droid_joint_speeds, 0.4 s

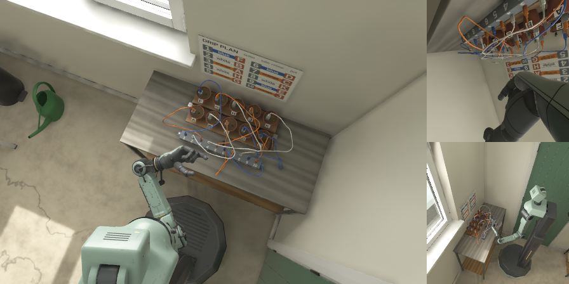R joints -46 -9 114 -110 -100 -53, 386 -5 268, -8 -84 54, 93 -26 -26, 46, tips 20 12 147, 19 102 149, 7 53 89, -13 49 79. Torso joints 593. Base. Camera 212 -150 1519, 23 10 -97, 38 -93 0

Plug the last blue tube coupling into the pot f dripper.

[-0.04, 0.05, 0.17, -0.05, 0.04, -0.22, 0.59, 0.000, 0.000, 0.000, 0.000, 0.000, 0.000, 0.000, 0.000, 0.000, 0.000, 0.000, 0.000, 0.000, 0.000, 0.000, 0.000]
